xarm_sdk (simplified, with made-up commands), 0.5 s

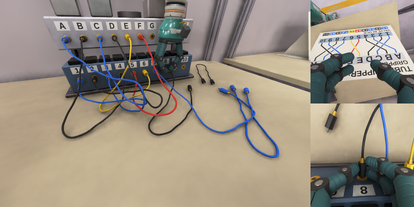R 561 -216 65, -1 7 -100, -7 100 7, 8, tips 0 -13 144, 12 13 146, -12 12 146. L 263 454 363, -1 1 -100, 30 95 1, 27, tips 0 22 146, 12 -21 147, -12 -21 147. Base. Head -20 35. Camera 189 -30 197, 77 -28 -58, -34 -94 0
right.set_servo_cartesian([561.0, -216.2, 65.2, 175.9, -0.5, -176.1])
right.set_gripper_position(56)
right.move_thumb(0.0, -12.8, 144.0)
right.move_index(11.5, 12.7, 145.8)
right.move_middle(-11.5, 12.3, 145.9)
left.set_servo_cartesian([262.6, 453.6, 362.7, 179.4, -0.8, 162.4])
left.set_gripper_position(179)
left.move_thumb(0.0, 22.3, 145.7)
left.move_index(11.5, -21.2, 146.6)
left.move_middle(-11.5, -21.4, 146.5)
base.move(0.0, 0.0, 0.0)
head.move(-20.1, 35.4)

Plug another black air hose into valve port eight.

right.set_servo_cartesian([577.8, -217.6, 68.0, 176.1, 0.0, -176.1])
right.set_gripper_position(0)
right.move_thumb(0.0, 3.0, 137.1)
right.move_index(11.5, -1.3, 140.8)
right.move_middle(-11.5, -0.6, 141.0)
left.set_servo_cartesian([264.1, 453.6, 362.3, 179.4, -0.9, 162.4])
left.move_thumb(0.0, 21.6, 145.6)
left.move_index(11.5, -20.6, 146.5)
left.move_middle(-11.5, -21.5, 146.5)
base.move(0.2, 0.0, 0.0)
